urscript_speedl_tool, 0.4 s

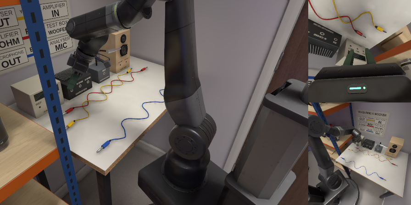R -294 437 737, -46 88 -10, 22 0 -98, 34. Camera 573, 4 56 83, 100 -7 0

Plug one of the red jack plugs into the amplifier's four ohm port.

speedl(in_tool([0.040, 0.000, 0.079, 0.00, 0.00, 0.00]), a=5)
rq_move(176)
